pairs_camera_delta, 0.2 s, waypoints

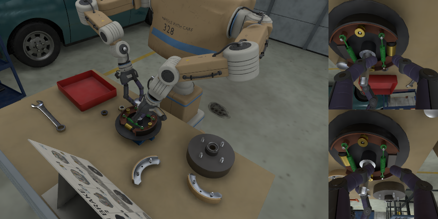R -125 -43 969, 25 88 41, 62 -47 62, 25, tips 0 -23 146, 0 19 147. L -102 35 881, -40 49 77, -62 47 -62, 24, tips 0 23 146, 0 -18 147. Base. Camera 744, 8 -75 -65

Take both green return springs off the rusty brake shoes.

R: position x=+7 y=+20 z=+8 rotation rx=+0.4 ry=+0.2 rz=+0.0 grip=-6 thumb thumb_x=+0 thumb_y=+5 thumb_z=+0 index index_x=+0 index_y=-1 index_z=+0 | L: position x=-8 y=+11 z=+19 grip=-13 thumb thumb_x=+0 thumb_y=-5 thumb_z=-1 index index_x=+0 index_y=+0 index_z=+0 | base forward=+0 left=+1 turn_left=+0.0
